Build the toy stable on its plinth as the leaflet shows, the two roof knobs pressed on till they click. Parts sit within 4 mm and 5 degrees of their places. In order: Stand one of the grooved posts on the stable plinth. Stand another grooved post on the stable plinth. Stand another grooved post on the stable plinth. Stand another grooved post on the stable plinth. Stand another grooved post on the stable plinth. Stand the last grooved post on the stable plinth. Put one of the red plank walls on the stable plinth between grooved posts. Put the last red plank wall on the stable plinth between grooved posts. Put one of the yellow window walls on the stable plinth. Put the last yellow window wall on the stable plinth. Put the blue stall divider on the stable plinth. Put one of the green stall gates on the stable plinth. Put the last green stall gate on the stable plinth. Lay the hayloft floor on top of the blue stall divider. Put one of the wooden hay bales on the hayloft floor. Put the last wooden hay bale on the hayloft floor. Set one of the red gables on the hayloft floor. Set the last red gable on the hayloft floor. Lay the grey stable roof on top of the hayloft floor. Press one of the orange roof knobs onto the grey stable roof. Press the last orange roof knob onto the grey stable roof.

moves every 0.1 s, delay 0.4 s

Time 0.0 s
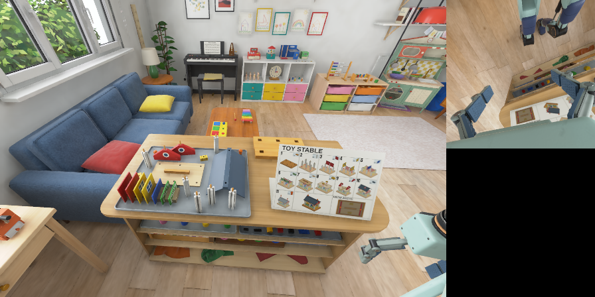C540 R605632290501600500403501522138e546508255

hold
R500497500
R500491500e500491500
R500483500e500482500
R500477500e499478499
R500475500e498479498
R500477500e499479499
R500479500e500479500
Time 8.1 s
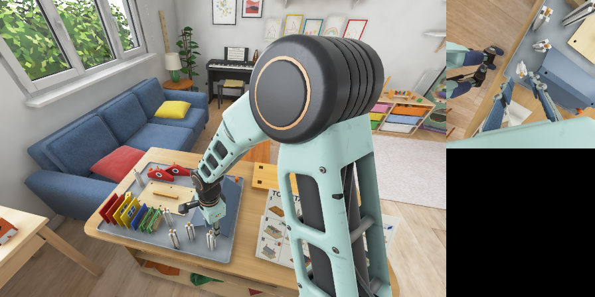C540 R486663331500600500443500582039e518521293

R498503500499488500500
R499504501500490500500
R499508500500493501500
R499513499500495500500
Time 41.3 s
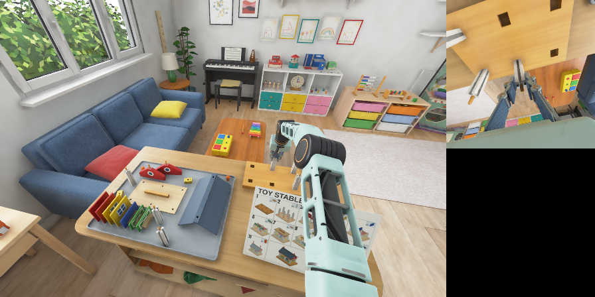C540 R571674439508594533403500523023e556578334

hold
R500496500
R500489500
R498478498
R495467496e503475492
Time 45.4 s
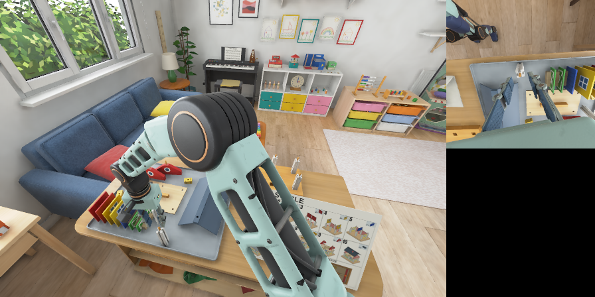C540 R434660335501600500400501503040e493537300

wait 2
R501505500
R501510500
R501517500500499500500
R500521500
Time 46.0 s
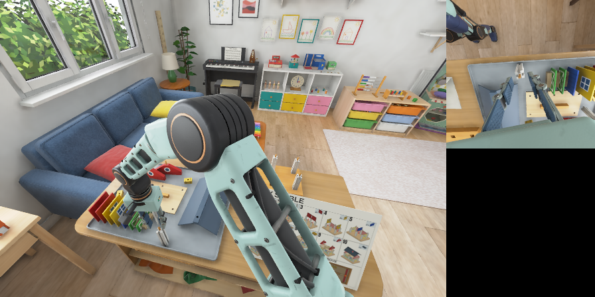C540 R434662335500600500400500503040e493538301

R500522500
R500519500
R500514500
R500509500
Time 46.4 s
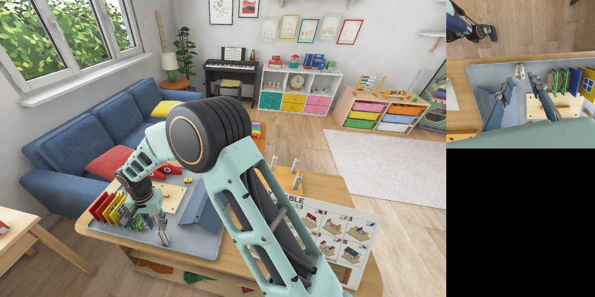C540 R434666336500600500400500502040e491540302

hold
hold
R500500500500500500474
hold
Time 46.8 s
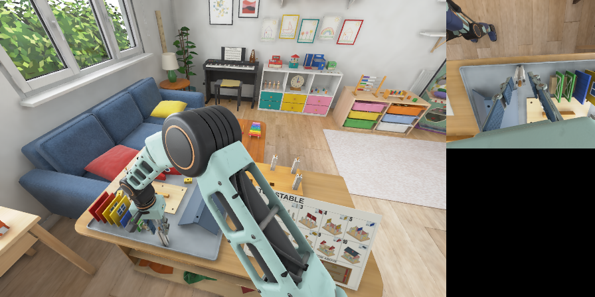C540 R434674335500600500400500502040e489544304

hold
hold
hold
hold
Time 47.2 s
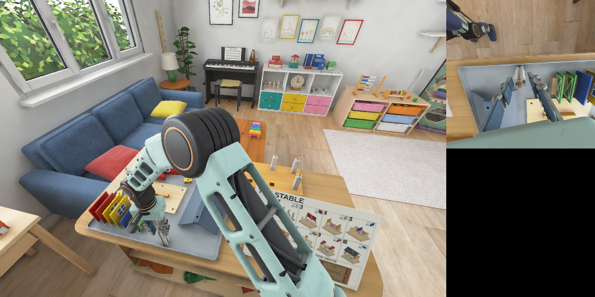C540 R434675335500600500400500502040e488545304

hold
hold
R501493500
R501484500
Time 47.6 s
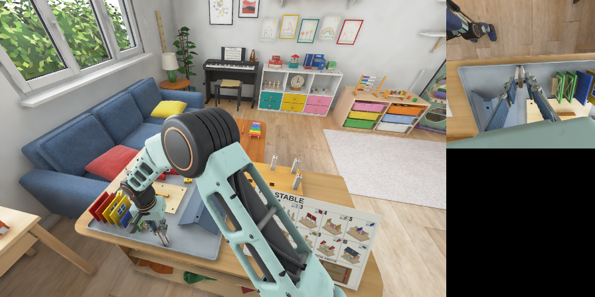C540 R434675335500600500400500502023e488545304

R505471503
R511462506500501500500
R521462512
R531469518499501500500
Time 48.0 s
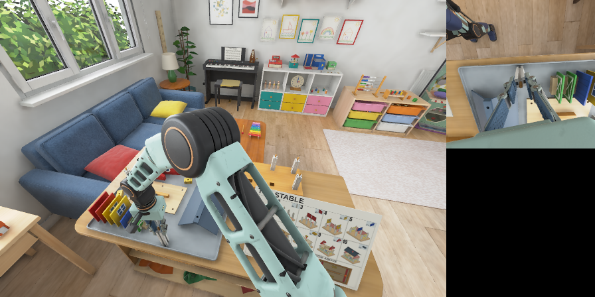C540 R434674335500600500400500502023e489544304

R539478523499502500500
R543485526500503500500
R546491527
R547495528500502499500
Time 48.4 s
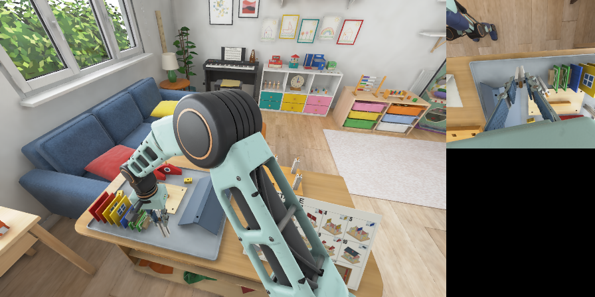C540 R439660339500600501400500502023e496535301

R547498527499502499500
R547498527500502500500e526499509
R547498528500502500500
R547498528500503499500
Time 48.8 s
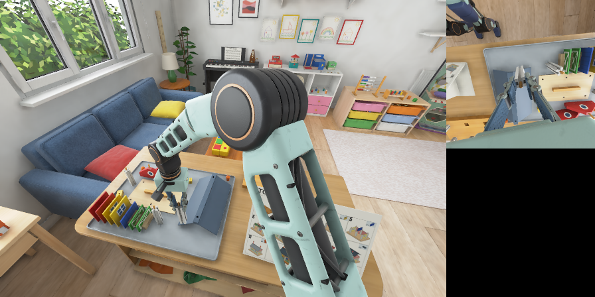C540 R458652349499600500400499505023e509529301

R547498528
R547498527501502500500
R547498527501502500500
R547498527500503500500
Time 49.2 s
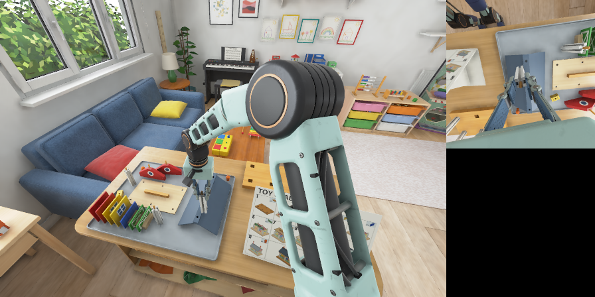C540 R481651363500600499400500509023e522529306

R546498528
R547498528500502499500
R547498528501502499500
R546499527501503500500
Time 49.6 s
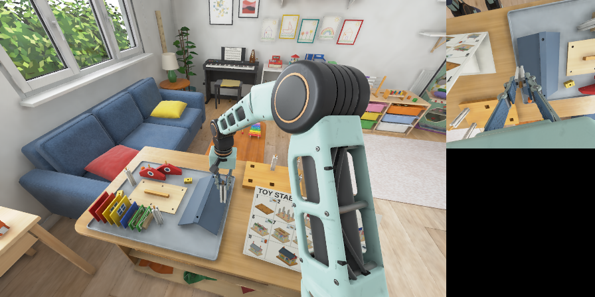C540 R499650373500600500401500512023e529530308

R547498528
R547498527500502500500
R547499527500502499500
R547501527501502499500
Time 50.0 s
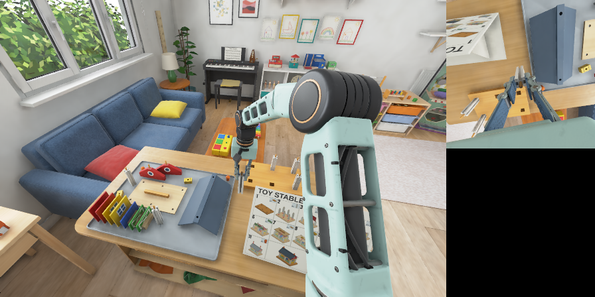C540 R523649387500600500401500516023e540536314

R546506527501502500500
R545512526501502500500
R539522523501502499500
R530529518501502499500
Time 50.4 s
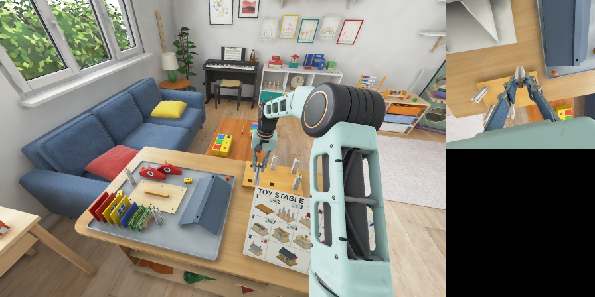C540 R540649397500600499402500519023e546542318

R518532511
R508529506
R502521502
R500513500
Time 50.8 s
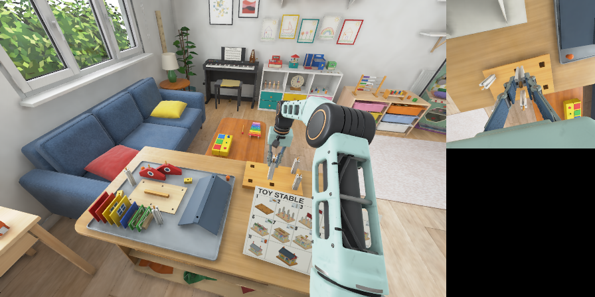C540 R560654408500600499402500522023e554555326

R500506500
hold
R499500500
hold
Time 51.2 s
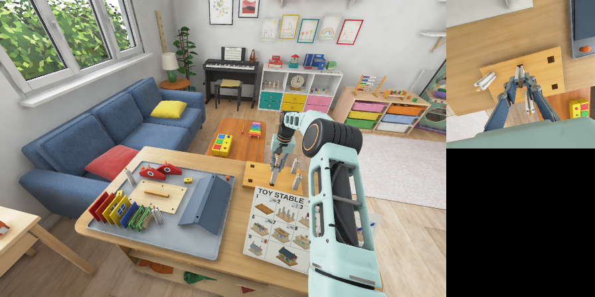C540 R565666411500600500403500523023e556565330

hold
hold
R500501500
R500502499
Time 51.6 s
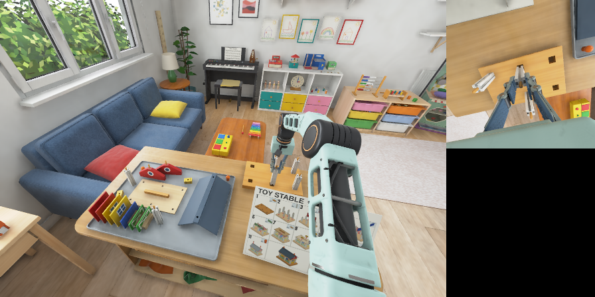C540 R565668411500600500403500523023e556565330

R499503498
R500504499
R500505500
R500506500
R500505500
